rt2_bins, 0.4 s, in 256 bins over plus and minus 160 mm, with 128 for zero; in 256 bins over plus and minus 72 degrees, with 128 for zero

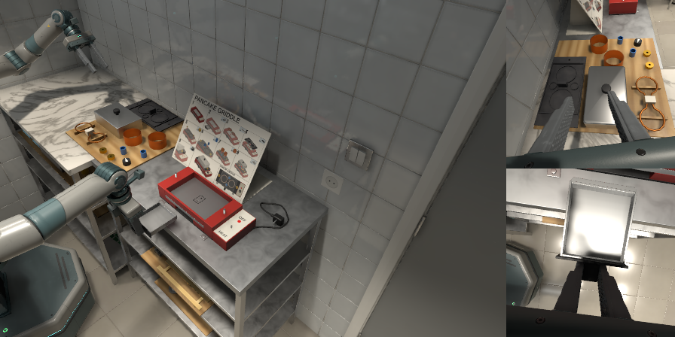R 513 -546 54, 13 4 -99, 25 -97 -1, 23. L 657 285 258, 30 -64 -71, -91 -43 0, 56. Base. Camera 385 -1368 981, 44 62 -65, 84 -55 5

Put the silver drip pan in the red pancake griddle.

0 147 123 110 128 128 128 255 128 128 128 128 128 128 144 128 128 128
